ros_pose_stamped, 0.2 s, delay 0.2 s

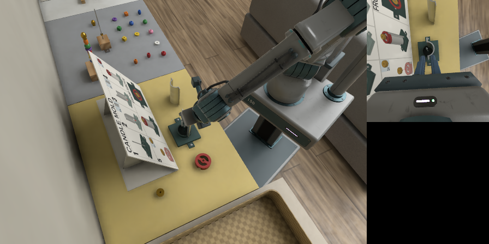R 471 -129 157, -12 -42 -90, -95 32 -2, 14. Camera 824 161 873, -38 -35 -85, -72 69 4
pose: {position: {x: 0.4707, y: -0.1291, z: 0.1568}, orientation: {x: 0.566, y: -0.793, z: 0.139, w: 0.177}}
gripper: {position: 0.0141}

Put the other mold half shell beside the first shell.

pose: {position: {x: 0.4471, y: -0.1790, z: 0.1661}, orientation: {x: 0.577, y: -0.800, z: 0.154, w: 0.058}}
gripper: {position: 0.0261}
